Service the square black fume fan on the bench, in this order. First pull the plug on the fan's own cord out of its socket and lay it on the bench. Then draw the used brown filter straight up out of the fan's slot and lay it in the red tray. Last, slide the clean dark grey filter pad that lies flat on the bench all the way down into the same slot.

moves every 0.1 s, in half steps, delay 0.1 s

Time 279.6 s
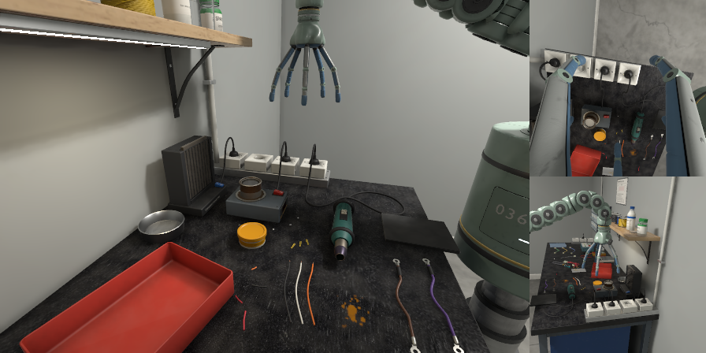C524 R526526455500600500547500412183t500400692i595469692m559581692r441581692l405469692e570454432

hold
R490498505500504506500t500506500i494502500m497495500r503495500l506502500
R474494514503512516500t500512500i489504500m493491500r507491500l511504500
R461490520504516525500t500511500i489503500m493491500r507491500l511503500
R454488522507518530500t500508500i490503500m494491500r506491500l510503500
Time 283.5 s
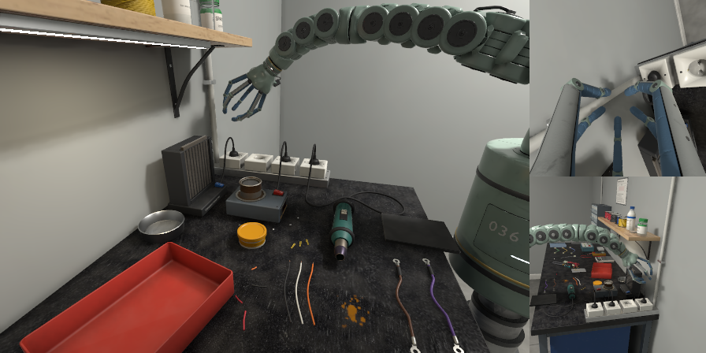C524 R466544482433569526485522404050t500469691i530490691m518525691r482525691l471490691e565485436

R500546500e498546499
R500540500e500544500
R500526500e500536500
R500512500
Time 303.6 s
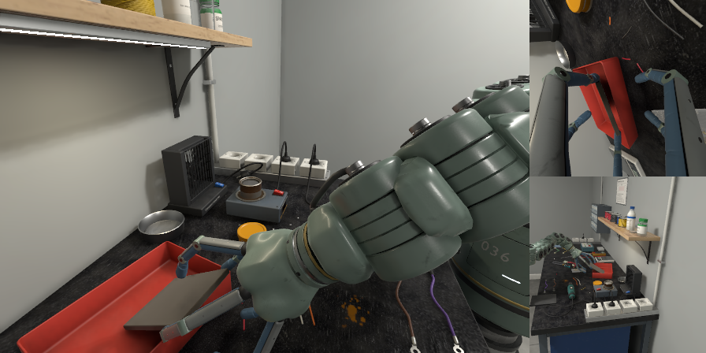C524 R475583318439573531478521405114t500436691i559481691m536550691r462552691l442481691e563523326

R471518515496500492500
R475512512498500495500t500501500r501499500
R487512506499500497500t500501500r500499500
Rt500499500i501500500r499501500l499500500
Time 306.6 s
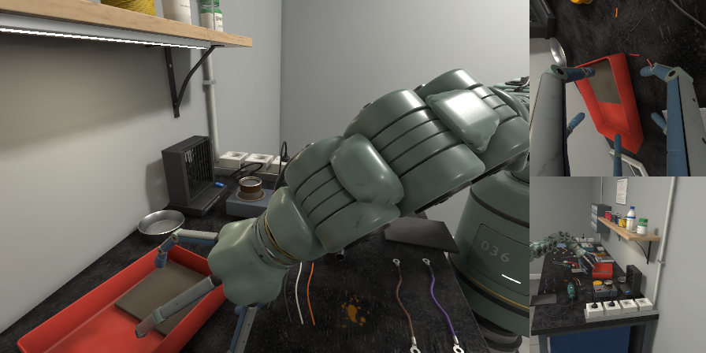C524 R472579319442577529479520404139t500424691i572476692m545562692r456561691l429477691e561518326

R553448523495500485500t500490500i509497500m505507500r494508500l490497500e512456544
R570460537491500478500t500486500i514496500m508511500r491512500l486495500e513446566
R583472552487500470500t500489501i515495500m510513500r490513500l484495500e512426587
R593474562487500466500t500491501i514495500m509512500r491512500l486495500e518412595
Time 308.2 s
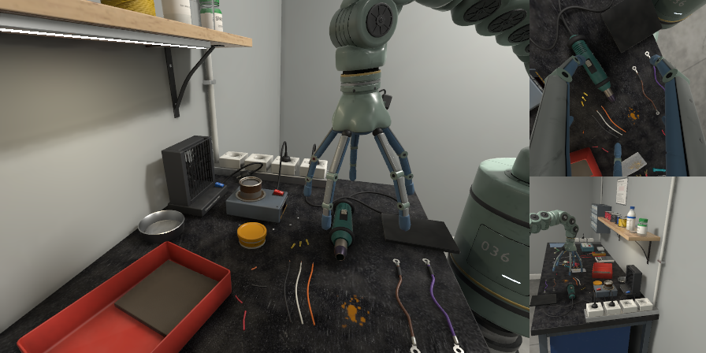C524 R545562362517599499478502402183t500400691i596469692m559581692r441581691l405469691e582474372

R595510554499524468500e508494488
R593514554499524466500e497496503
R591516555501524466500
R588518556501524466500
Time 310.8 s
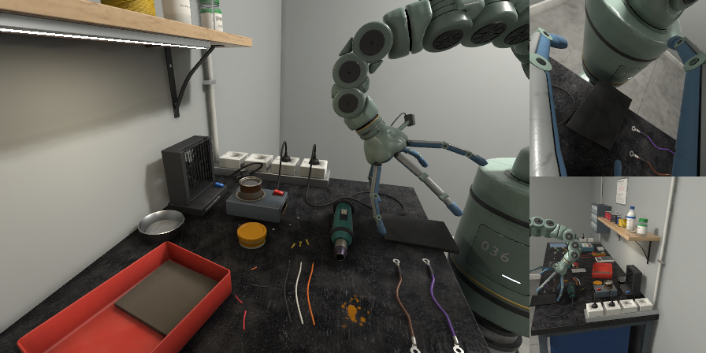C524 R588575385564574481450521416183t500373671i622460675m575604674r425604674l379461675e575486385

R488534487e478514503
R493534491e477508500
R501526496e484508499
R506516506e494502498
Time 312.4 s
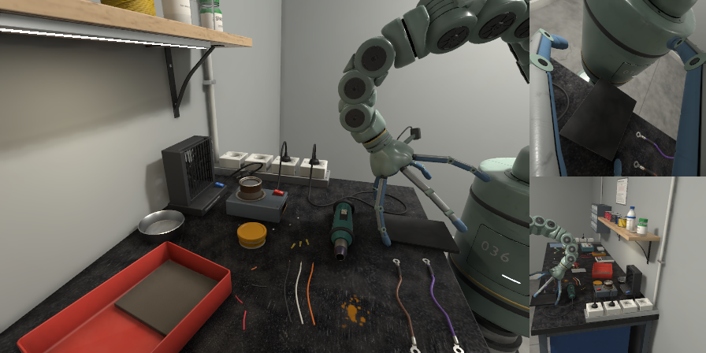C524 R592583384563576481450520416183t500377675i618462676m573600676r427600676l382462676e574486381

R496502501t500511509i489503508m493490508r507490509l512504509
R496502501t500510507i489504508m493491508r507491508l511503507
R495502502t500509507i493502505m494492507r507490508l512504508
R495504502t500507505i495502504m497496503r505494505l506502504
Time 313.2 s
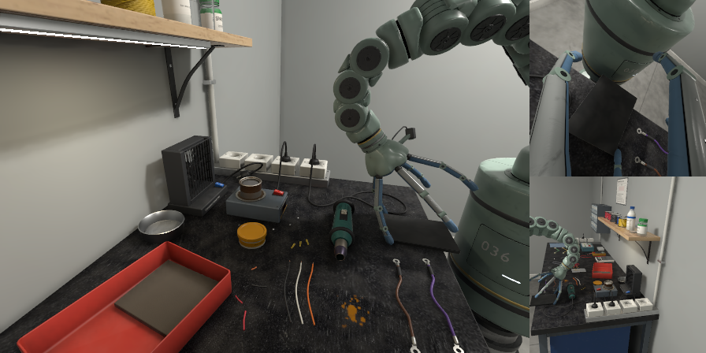C524 R590583384563575481450520416183t500395688i600468689m561584689r435589685l395466686e572487384

R492504504t500511502i480507505m487482505r516479509l524508508
R495502502t500510503i483505505m490486505r515480508
R497502501t500494499i512496496m508511496r501499501l502501502
Ri518494495r500500501
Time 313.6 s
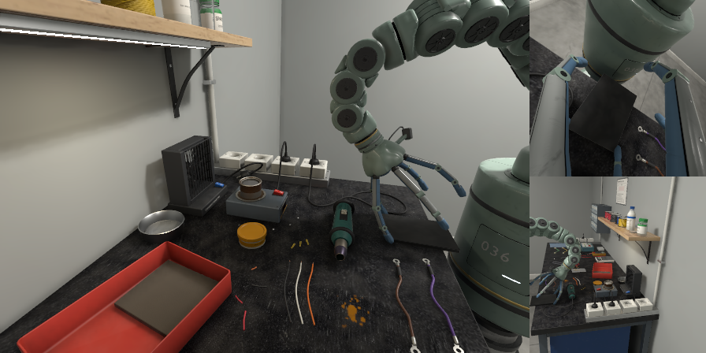C524 R588583385563575480450520416180t500403690i584473694m552571694r439584689l401468688e571488386

Rt500492498l499500501
Rt500498500r499501501l499500501
R500498500
R500496500r499501500
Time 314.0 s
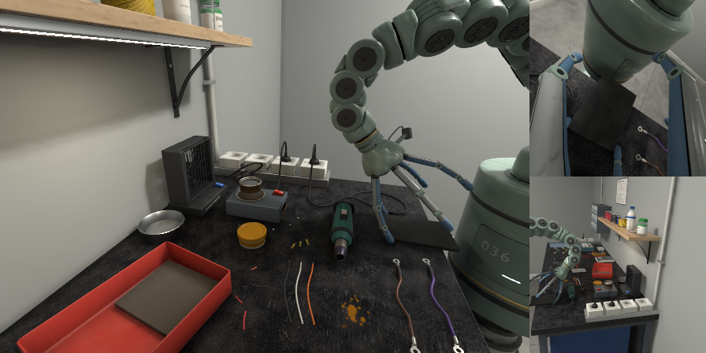C524 R588583385563575481450520416183t500395689i600468689m562585689r438585690l400467689e571487386

R498492499
R498490499
R500490500r501499499l500500499
R502492501
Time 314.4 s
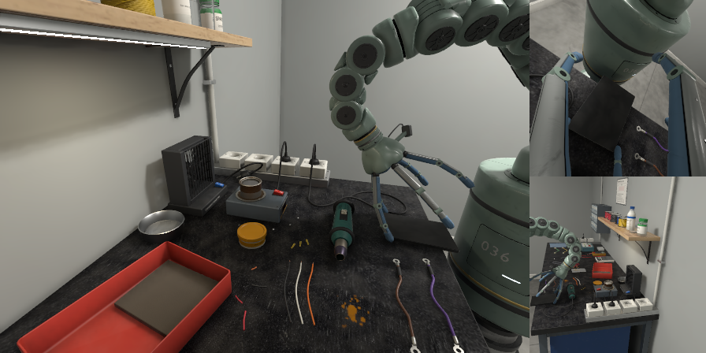C524 R588581385564575481450521416183t500395689i600468689m562585688r438586689l400467689e572486386

hold
R500498500l501500500
hold
hold
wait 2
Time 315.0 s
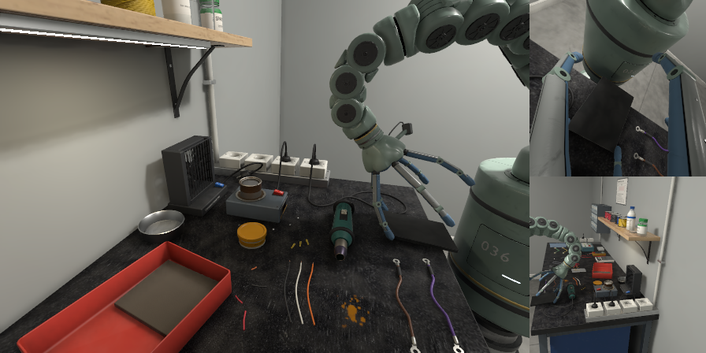C524 R588580385564574481450521416183t500395689i600468689m562585688r438585688l399467688e572486386

Rr501499501
Rl501500501
Re483480511
Rl502501501e480474516
hold
Re492488510
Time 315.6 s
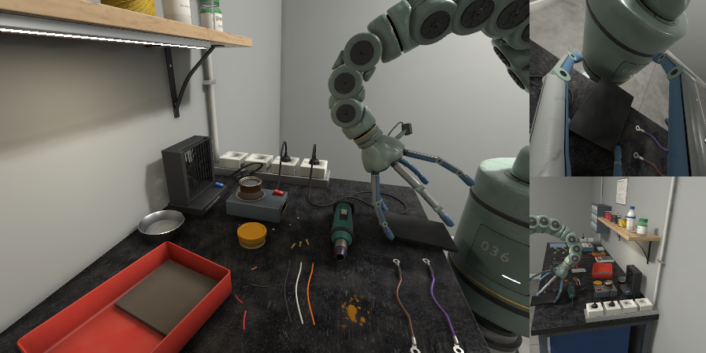C524 R589580385564574480450521416183t500395689i600468689m562585688r438585689l400467689e569483388

hold
Rr501499501e495490515
hold
Re497494516
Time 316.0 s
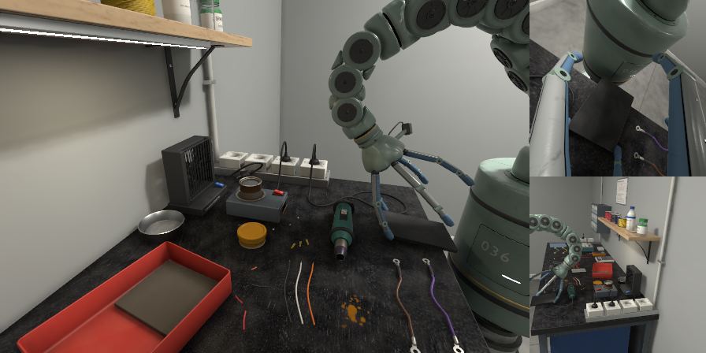C524 R588580385564574480450521416183t500395689i600468689m562585688r438585689l400468689e568481391

Re498494518
hold
Re500498517
hold
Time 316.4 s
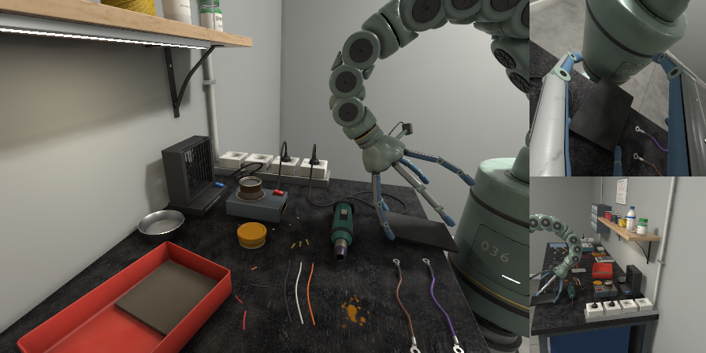C524 R588580385564574480450521416183t500395689i600468689m562585688r438585689l400468689e568480395

Rl501500500e502500520
Re504502520
hold
R500490500503500510500e525476507
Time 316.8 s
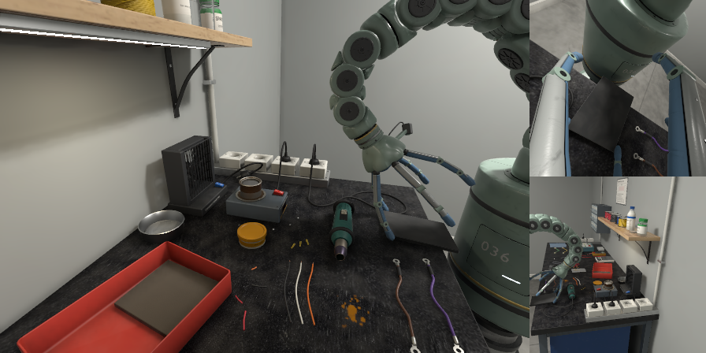C524 R588580385564574480450521416183t500395689i600468689m562585688r438585689l400468689e568480398

R500480500507500522500e551448501
R503472499509500529500e568430492
R504470499508500530500
R507468498510500533500
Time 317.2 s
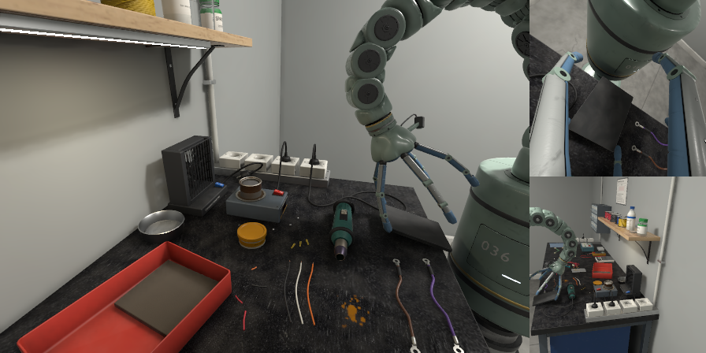C524 R588576385549586485447516417183t500395689i600468689m562585688r438585689l400467689e581467397

R510468497511500536500
R507470498513500536500
R503474499512500538500
R500478500511500536500r501498500
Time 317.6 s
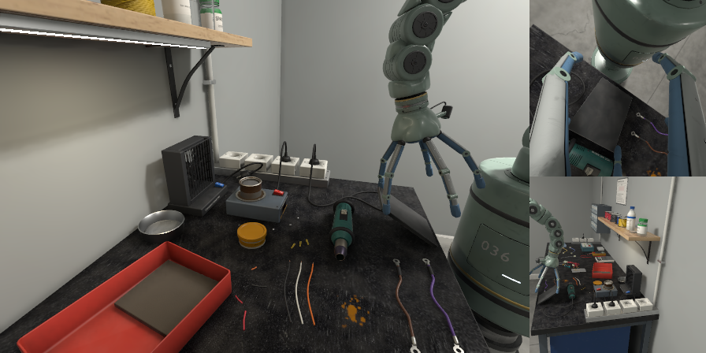C524 R587571385523597493443508418183t500395689i600468689m562585688r438585689l400468689e602454391

R499480502511500536500
R492478504510500537500
R489474502510500537500
R484472503511500536500
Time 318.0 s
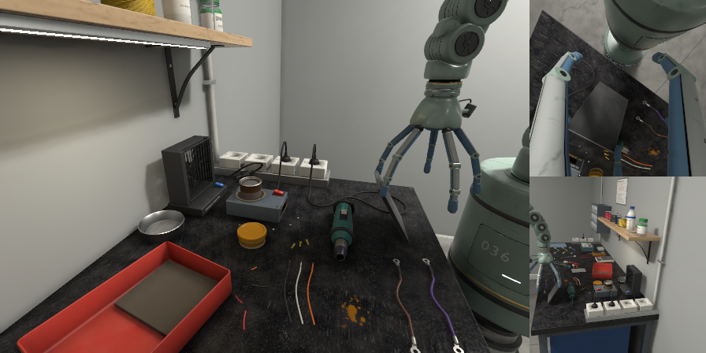C524 R584566386496600501443499418183t500395689i600468689m562585688r439584689l400467688e622448385

R478468507511500536500
R469458510510500533500e565490489
R450446514509500529500r500500501e545488505
R436448518507500522500
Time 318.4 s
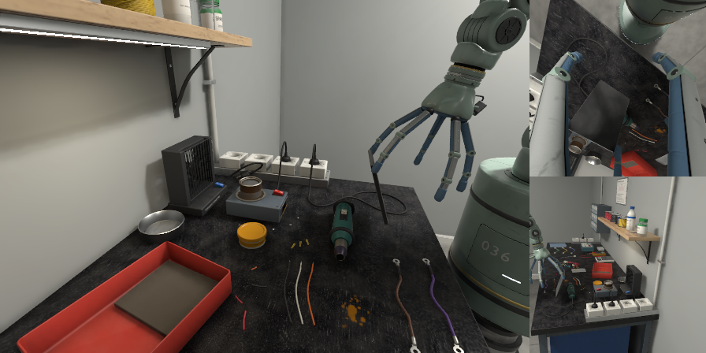C524 R576557388472596508444491418183t500395689i600468689m562585688r438585689l400467688e636445382

R425458520506500519500l501500501
R416468523506500519500r501499500
R412476522505500517500
R407478523505500517500
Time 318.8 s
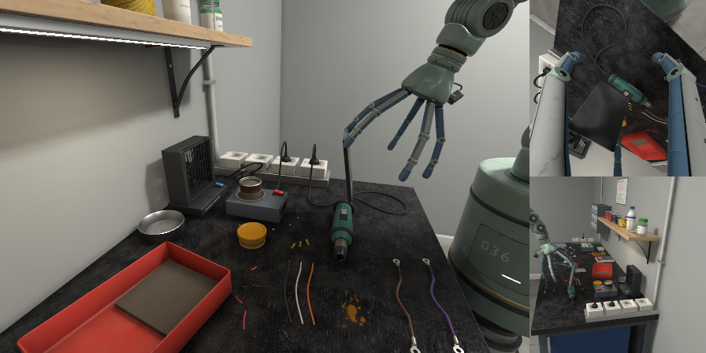C524 R558549393461591512445487417183t500395689i600468689m562585688r438585689l400467689e630444382

R405478524506500519500
R409480523506500519500
R409478523506500519500
R405480522506498519500
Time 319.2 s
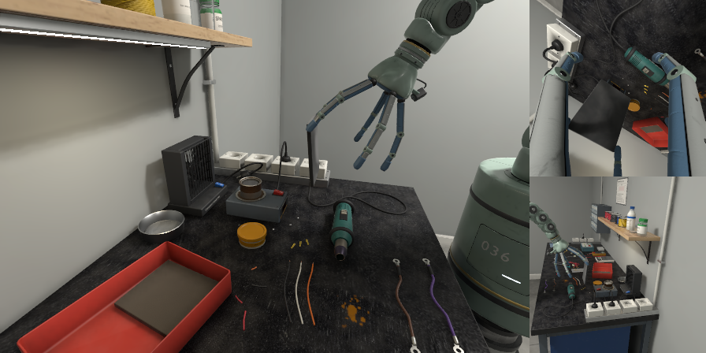C524 R537544399450585515447484417183t500395689i600468689m562585688r438585689l400467689e619446383

R405480524506498519500
R402478525505500521500
R400480525507500522500
R398480524507500523500
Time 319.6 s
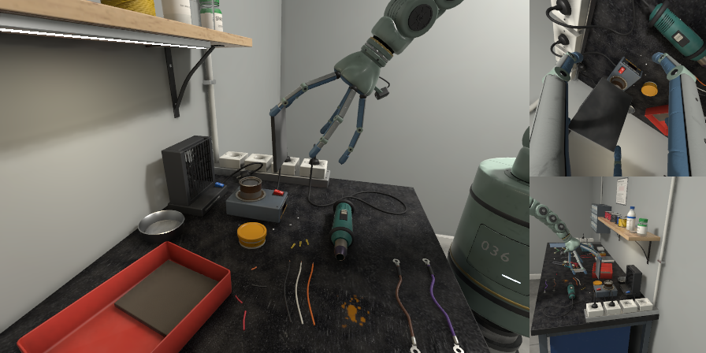C524 R516539404440578518450481416183t500395689i600468689m562585688r438585689l400467689e607449384

R398480524507500523500r500500501
R402482525507500522500r500500501l502501500
R405484524507500522500r500499500
R416490522504500518500
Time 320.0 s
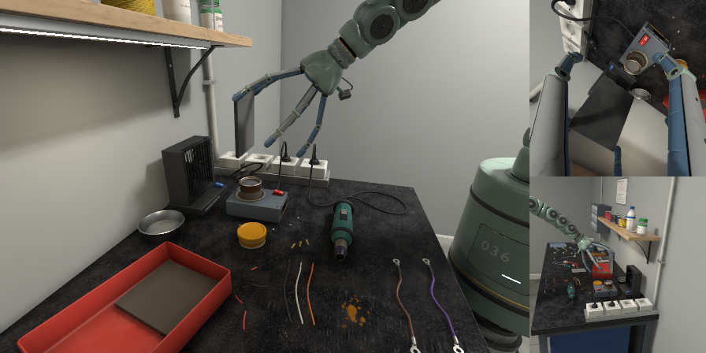C524 R494534410429567522452478415183t500395689i600468689m562585688r438586689l401468689e594454384

R430498520504500514500
R432496519504500512500l501500500
R436502518503500510500l500500501
R434502519503500510500l500500501
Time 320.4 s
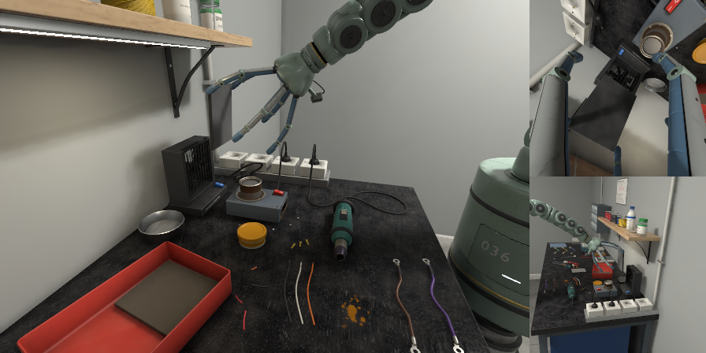C524 R479534414425562523454476415183t500395689i600468689m562585688r438585688l400468689e584460386

R436500520503500510500l500500501
R446502515501498504500l501500500
R456498510498498499500
R466498507498500493500
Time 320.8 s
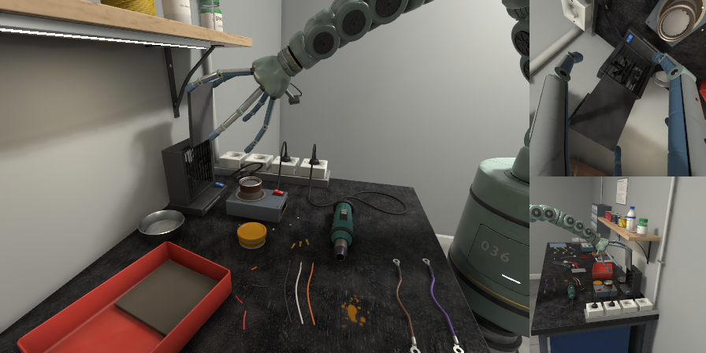C524 R468533417423560523455475414183t500395689i600468689m562585688r438585688l400468689e575465391

R471496509497500490500r501499501
R480496508497500490500
R487500508
R489496500501502498500
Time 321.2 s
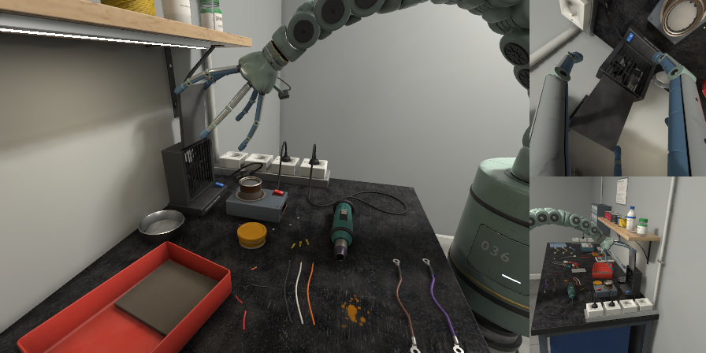C524 R463533419427565521454476415183t500395689i600468689m562585688r438585689l400467689e570467394

R497498501
R499500502500500500500
hold
hold
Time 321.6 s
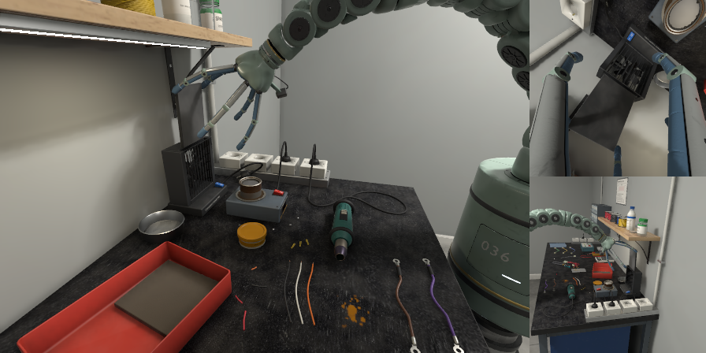C524 R462533419428566522453477415183t500395689i600468689m562585688r438585689l400467689e569468394

hold
hold
hold
hold
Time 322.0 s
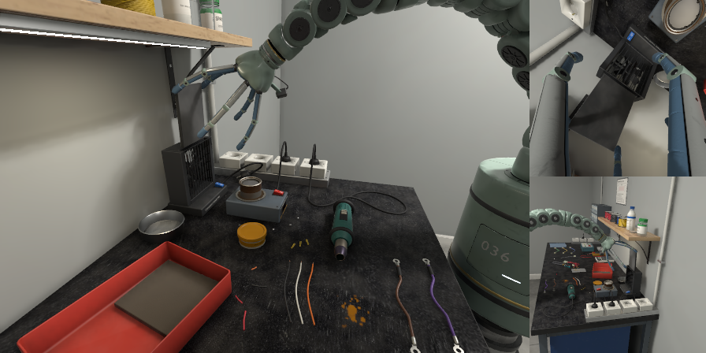C524 R462533419428566522453477415183t500395689i600468689m562585688r438585689l400467689e569468394

hold
R501500496
R505500493502500501500
hold
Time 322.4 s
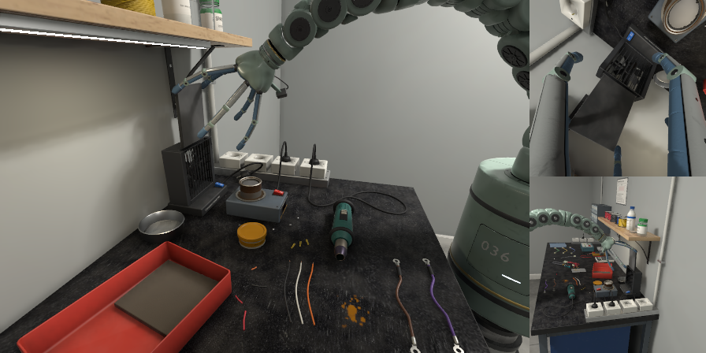C524 R463533418428565522453477415183t500395689i600468689m562585688r438585689l400467689e570467393

hold
hold
hold
R501504498
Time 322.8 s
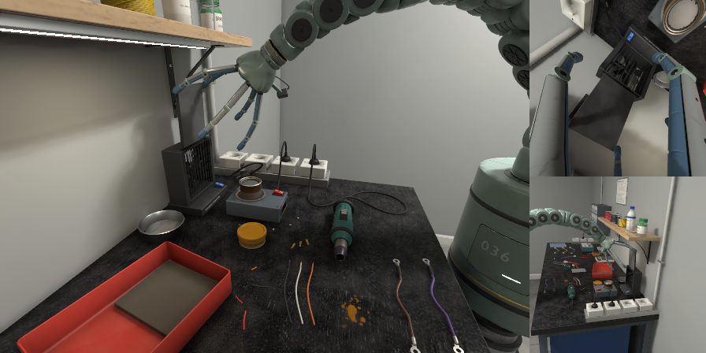C524 R463533418428565522453477415183t500395689i600468689m562585688r438585689l400467689e570467393

R500508500
R500508500
R500508500
hold
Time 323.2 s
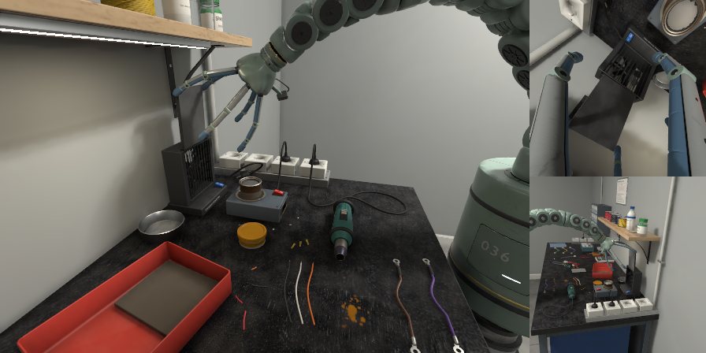C524 R463535418428565522453477415183t500395689i600468689m562585688r438585689l400467689e570468393

R498502499
hold
hold
Rr500500499
